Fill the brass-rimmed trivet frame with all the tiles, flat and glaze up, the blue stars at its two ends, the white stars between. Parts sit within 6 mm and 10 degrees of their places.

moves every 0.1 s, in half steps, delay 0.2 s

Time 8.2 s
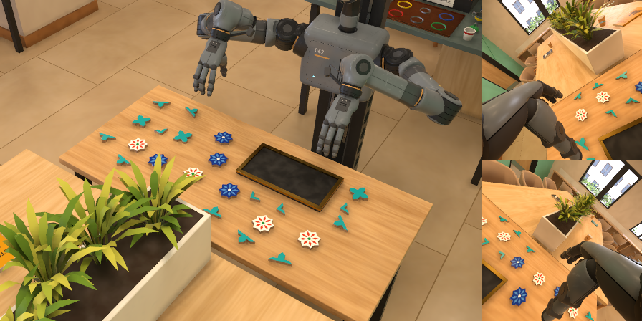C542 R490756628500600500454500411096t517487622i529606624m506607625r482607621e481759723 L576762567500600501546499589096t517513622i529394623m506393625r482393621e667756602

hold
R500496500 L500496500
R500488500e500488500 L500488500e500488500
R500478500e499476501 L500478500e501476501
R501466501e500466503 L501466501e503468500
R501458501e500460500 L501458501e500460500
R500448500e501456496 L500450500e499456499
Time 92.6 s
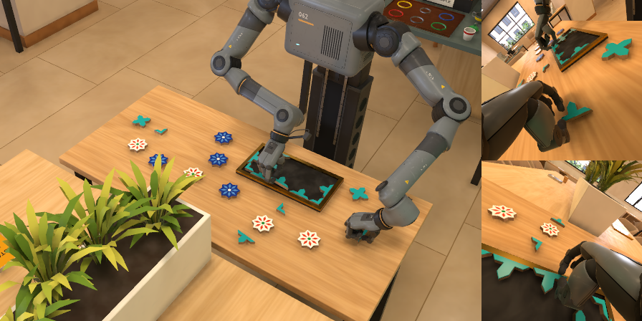C542 R542829594516598490432504427000t517535608i525555609m506545563r487542557e497777689 L605836536500600500588500453006t517470608i525438609m506456575r487460567e668750587

R500514500 L500508500
R500512500 L500504500
R500512500
R498510499
R498506499
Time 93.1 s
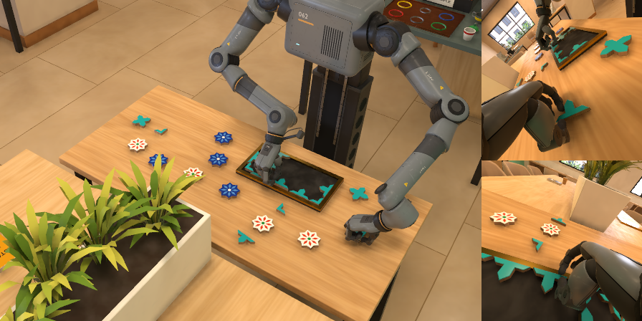C542 R542832593525596484432506427000t517535608i525555609m506545563r487542557e495777694 L605838536500600500588500453006t517470608i525438609m506456575r487460567e667751587

R497504498
hold
hold
hold
R498502499t501506498i500495498r500501500 Lt501496500i500503500
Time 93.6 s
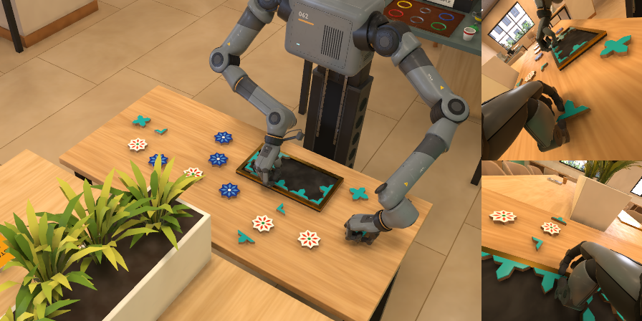C542 R541834593525595484432505427000t517535608i525555609m506545563r487542557e496777694 L605838536500600500588500453006t517470608i525438609m506456575r487460567e667751587

R499500502t500502499i500498499 Lt500494500i499505500
Rt500499500i500501500r500499500 Li499505500
R500498500t500498500i500502500r500499500 Li499505500
R502492501t500497500i500503500 Lt501501500
R502484501i500504500m500499503r500499503 L500498500t501499498i500503498m500500499r500500499
R495474504502500501500t500496500i500506500m500499507r500499505 L500494500t501495497i499506496m500500497r500500497
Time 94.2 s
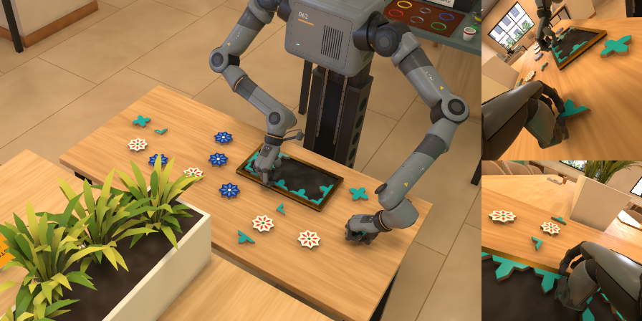C542 R541834593525596484432506427000t517534608i525556609m506545563r487542557e496777695 L605838536500600500588500453000t517465608i525443610m506456575r487460567e667751587

R486466510504500505500t500498500m500498508r500499507 L500486503t501491496i499507495
R476468520506500509500m500499507r500499506e477484505 L498466513500492500500t501492496m500500497r500500497
R466476530508500513500m500500505r500500504 L493446527500482500500t501491496i499508495m500500497r500500497
R460486535508498516500r500500503 L487446550499466502500i499509495m500500497r500500497
R457494536510498517500m500501502 L481460572499452502500m500500497r500500497e565426533
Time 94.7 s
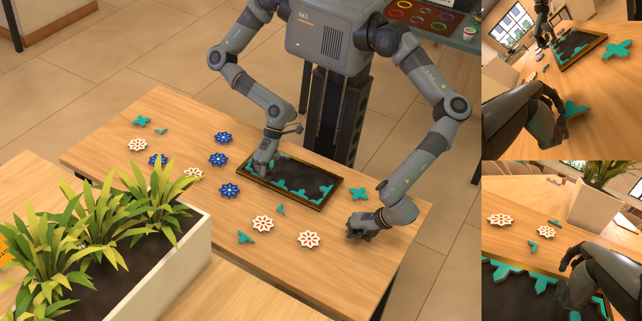C542 R538827596521597486432505427005t517530608i525562609m506543571r487540564e493775695 L605834537500600500589500455000t517465607i525445609m506456572r487459564e670748588

R460504535511500515500 L479480581502446501500m500500497r500500497
R462512532510500514500 L479494578502448501500
R467514526508500513500 L479500571502452501500m500500497r500499497
R474512519506500509500e488490506 L479500564500458503500e524490532
R482512514505500506500 L479500561502462504500e531536554
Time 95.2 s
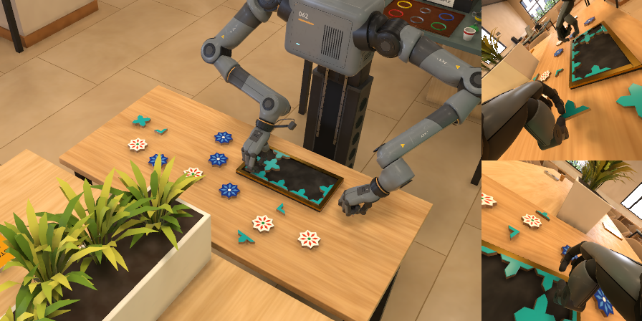C542 R527826605507600495432501427006t517530608i525563609m506544575r487540567e488772700 L601825554501600499600499495000t517465608i525445609m506456567r487459559e684730595

R486510512504500505500 L480500562500462503500m500499498r500499499e533578585
R490508510502500504500 L479500571499452502500
R494508508502500504500 L478500580500442500500
R497506505 L477498584498438499500
L475500588498438499500
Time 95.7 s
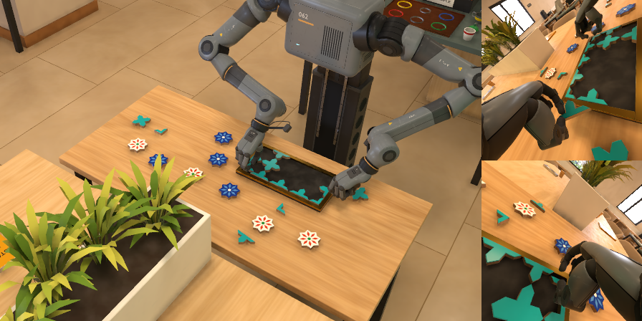C542 R521829609501600499432500427006t517530608i525563609m506544575r487540567e486770702 L595826573500600501594500535000t517465608i525445609m506455564r487458557e692743615

L474510589498436499500
L475516588500438500500
L476518576500448500500
L480518559498460499500
L488514538498476499500
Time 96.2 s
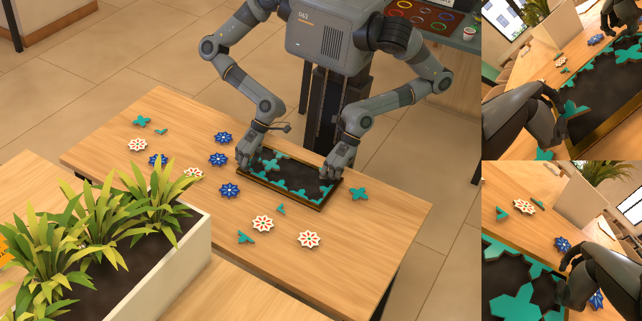C542 R521830610500600500432500427006t517530608i525563609m506544575r487540567e486770702 L589827597500600501557500582000t517465608i525445609m506455564r486458557e678768664

L493510520500488500500
hold
hold
L500500500
hold
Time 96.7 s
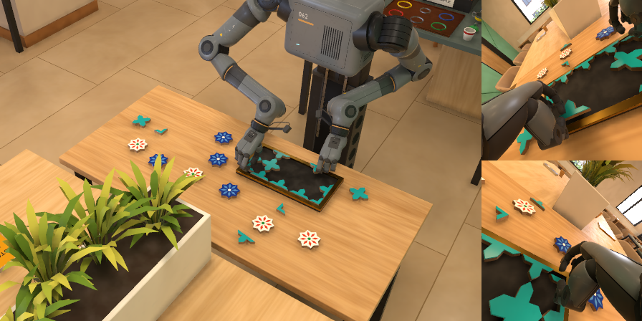C542 R521830610500600500432500427006t517530608i525563609m506544575r487540567e486770702 L585830606500600500538500593000t517465608i525445609m506455564r486458557e667768679

hold
hold
R498504499 L503506500505498503500
R497508500 L504512498508498506500
R497512500 L504514498
R498514499 L503514500502500501500
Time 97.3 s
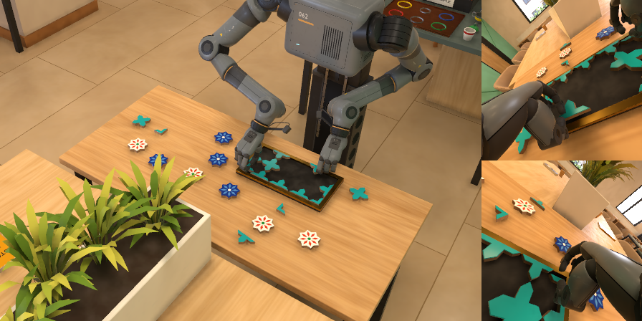C542 R521831610500600500432500427006t517530608i525563609m506544575r487540567e486770702 L586831606498600503537498593000t517465608i525445609m506455564r486458557e667768679

R500512500 L502514501
R500510500 L500510503e503500495
R500506500 L500508503
R502504501 L502506501
hold
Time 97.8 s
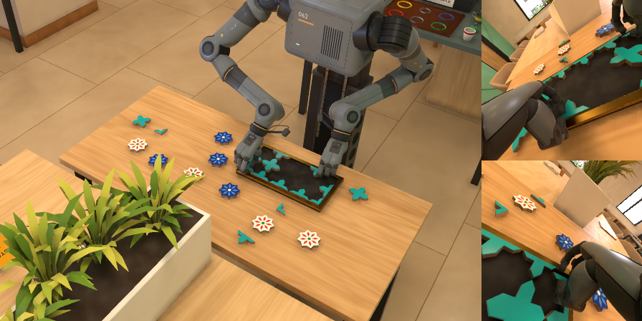C542 R520834610500600500432500427006t517530608i525563609m506544575r487540567e487771702 L586835607497600504537497593000t517465608i525445609m506455564r486458557e668768678

hold
hold
Rt500505500i499495500 L502502501t501495498i500504498
Lt500499500i500501500
Ri499495500 L500500500t500501500i500499500
Rt500503500i499495500 L500498500t500502500i500498500
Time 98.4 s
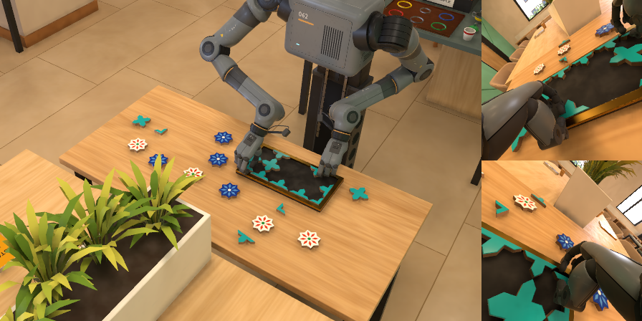C542 R521834610500600500432500427005t517531608i525562609m506544575r487540567e487771702 L586835607497600504537497593000t517465607i525445609m506455564r486458557e668768678

R500498500i499495500 L500492500t500503500i500497500
Rt500499499i500499499 L503484500500498500500i500496500m500501503r500501503
R500494500t501502498i500497497m500500499r500500498 L512472494500492500500t500507501i501492500m500500506r500501505
R498490499m500500497r500500497 L523462482498484499500t500511500i501488500m500500506r500501505
R492482494t501504498i500496498 L544466465498468499500t500514501i501485500m500500506r500501506
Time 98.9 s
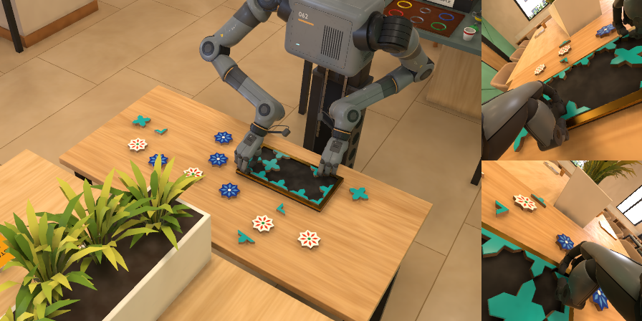C542 R521834610500600500432500427000t517535608i525556610m506544575r487540567e487771702 L587833607497600504537497593003t517467608i525442609m506455564r487458557e668768678

R486478492m500500497r500500497 L565476450498452499500m500500505r500501505e490498515
R486480492m500500497r500500497 L578498442498444496500t500506500m500501504e495508497
R490486493t501504499m500500497r500500497 L581518437498444496500m500500503r500500502e498518479
Rm500500497r500500497 L572528443498450496500i500499500e489522480
L557528454498458496500m500500501e489522477
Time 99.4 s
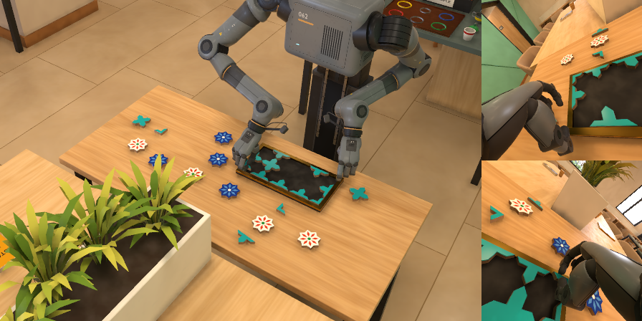C542 R518830609500600500432500427000t517535607i525555609m506544571r487540562e485769702 L600826596498600502503498600025t517482608i527425609m506456573r487460566e667767681

Rm500500497r500501498 L535524471498472496500e499516477
L518518486498486499500e507510480
L509510494e505504489
Rt501504498m500501498r500501499 Le501500496
hold
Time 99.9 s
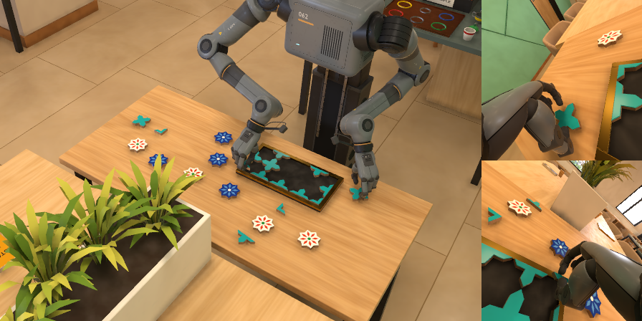C542 R518829608500600500432500427000t517535608i525555609m506544566r487541559e485769702 L614833586499600500470500595026t517483608i527424609m506456575r487460566e666771676

R500500500
hold
hold
R503506500506500499500 L500504500501498498500
R504512501510500497500 L501510498
R503516500507500497500 L501514498
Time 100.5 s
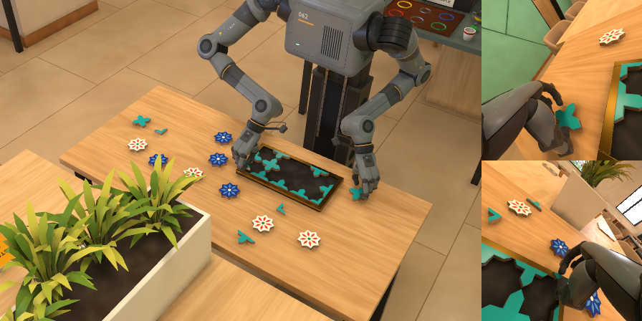C542 R518829608500600500432500427000t517535608i525555609m506545564r487542558e485769702 L614833586499600500470500595026t517483608i527424609m506456575r487460566e666771675

R501516498 L503514500
R500514500 L502512501
R497510500 L500510500
R494508501 L500506500
R496506499 L500504500
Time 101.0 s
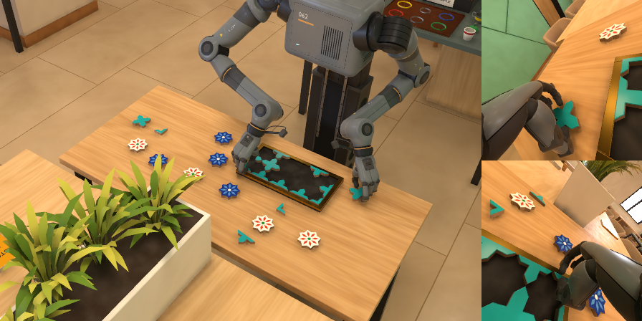C542 R518833608501600505432504427000t517535608i525555609m506545564r487542558e486770701 L615837586500600500469500595026t517483608i527424609m506456575r487460566e665772675

hold
R498502499t501505498r500501499
Ri500496499
Ri500495498m500500499
Ri500496498 Lt501497500i500503500
R499500502t500502499i500499499m500499500 Lt500491500i499508500
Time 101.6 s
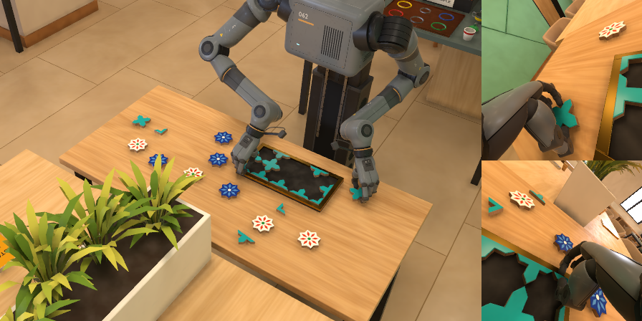C542 R518834608501600504432504427000t517535608i525555609m506545564r486543557e486770701 L615838586500600500469500595026t517483608i527424609m506456575r487460566e665772675

Rt500499500i500501500m500500501 Lt500494500i500502500
Ri500502500 Lt501497499i500503499m500500499r500500499
R500496500t500497500i500503500e495494497 Lt501496498i500504498m500500497r500500497
R500490500t500496500i500505500m500500501r500499501 L500498500t501499499i500503499
R499484502t500498500i500503500m500499504r500498504 Lt500497499i500504499m500500497r500500497
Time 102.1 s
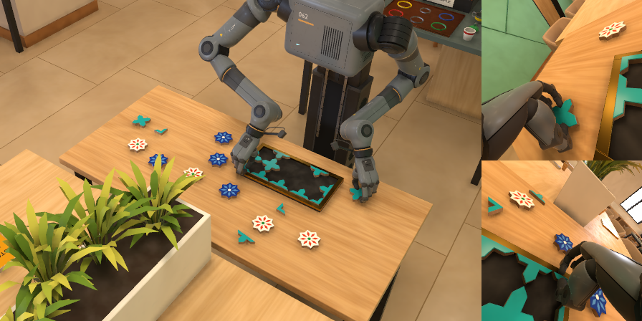C542 R517834609501600505432504427000t517534608i525556609m506545565r486543557e486770701 L614838586500600500469500595019t517478608i526428609m506456575r487460566e665772675

R489474509500506500500t500494501i501508500m500500506r500498506 L500494500t500496499m500500497r500500497
R472466519500512500500t500490500i501512500m500500506r500498506 L499486502i499505499m500500497
R446470538500522500500t500487500i501515500m500500505r500499505 L493464503500506500500t501495499m500500497r500500497
R422478555500532500500t500491500m500499504r500500504e480474557 L485446504500514500500m500500497
R407486566499538502500t500495500e479466564 L474448506500526500500t501494499i500505498m500500497r500499497
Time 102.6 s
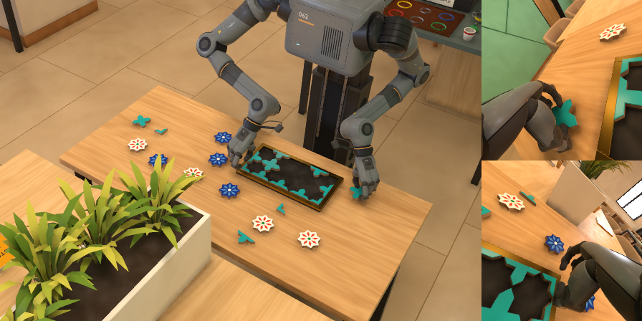C542 R513827611501600504427504432015t517525608i526568609m506544571r487540563e484768703 L614835586500600500470500595019t517478608i526429609m506456570r487460561e665772675

R401494570499540502500m500500502e484466567 L464460509500536500500t501493498i499506497m500500497
R401498570499542502500e488466565 L457478509500544500500t501492498i499507497m500500497r500499498
R401500570499542502500e490464559 L454492509500546500500t501491497i499508497r500499498
R401500570499542502500e492462553 L451498510500548500500t502490497i499509497m500499498
R401498570499540502500e495460548 L451500510499548502500r500499499e534492448
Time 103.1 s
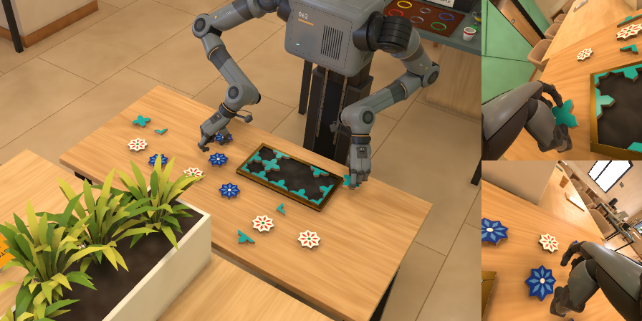C542 R487825630502600502407503463025t517518608i527576609m506544575r487540567e479759721 L605825587500600500501500600019t516478608i526429609m506456565r487458558e672769671

R400498569500540503500e496460541 L451500510499548502500
R400500572500542503500e497462535 L453500511500548500500i499509496
R400500572500542503500e498466530 L453500511500548500500
R401500570499542502500e497468525 L453498508502546501500
R401498570499542502500 L453498508502546501500
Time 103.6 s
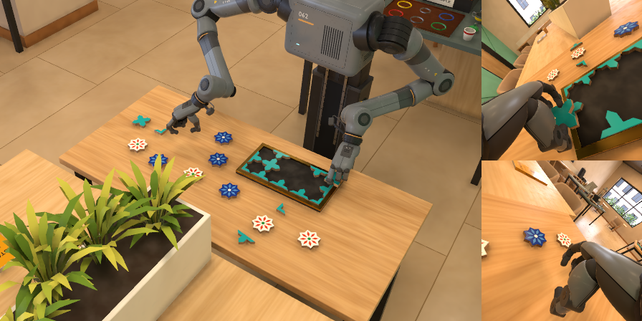C542 R459825649502600501400502502025t517518608i527576609m506544575r487540567e478748734 L592825590501600499545500589019t516478608i526429609m506455563r486457556e680768657

R400500569500540503500 L451500510500548500500
R401510570500540503500 L451508510500548500500
R404520567500540503500e498500496 L454514509500546500500
R417526559502536501500 L461516507502540501500
R435526547500528500500 L467516506502532501500
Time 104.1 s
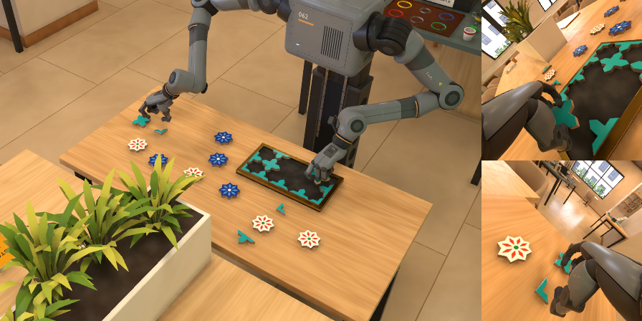C542 R431827668501600500409501541025t517518608i527576609m506544575r487540567e477742739 L578826593501600499580500560019t516478608i526429609m506455563r486457556e683768636

R458522532499518502500 L480514503500520500500
R478516517500510503500 L490508503500510500500
R493506507 L496504502502504501500
hold
hold
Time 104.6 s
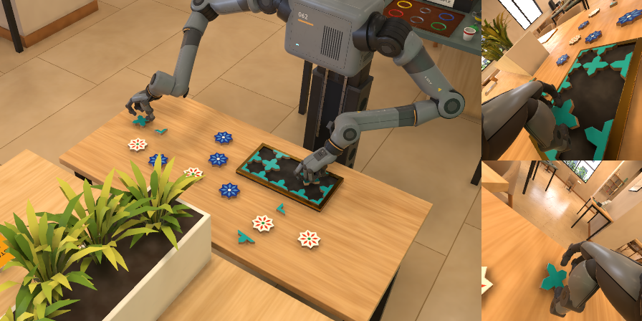C542 R418833678500600500418500558025t517518608i527576609m506544575r487540567e477745736 L572830594500600500591500541019t516478608i526429609m506455563r486457556e680767624

hold
hold
R500508500 L503508500503500500500
R498514499 L504518498507500497500
R498516499 L501520498
R500514500 L500518500
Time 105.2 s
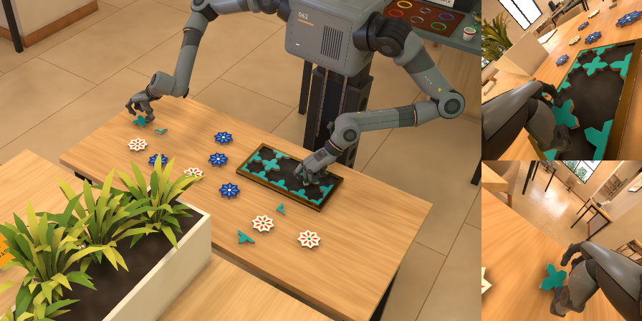C542 R418833678500600500418500558025t517518608i527576609m506544575r487540567e477746736 L572831594500600501591499541019t516478608i526429609m506455563r486457556e680767623

R500512500 L500514500
R500510500 L500510500
R500506500 L500506500
R500504500 L500504500
hold
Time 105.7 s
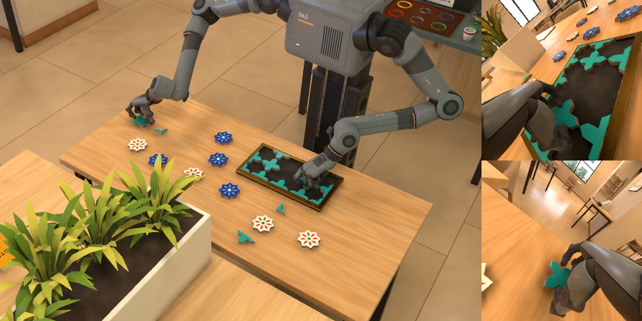C542 R418837677500600500418500557025t517518608i527576609m506544575r487540567e478748735 L572835594501600503591497541019t516478608i526429609m506455563r486457556e679768623

hold
hold
Rt500506500i499495500 Lt502495499i500505499
Rt500511500i499489500 L500500500t500500501i500501500
Rt501502500i500499500 Lt500501500i500499500
Rt501503499i500498499m500500498r500500498 L500498500t500502500i500498500
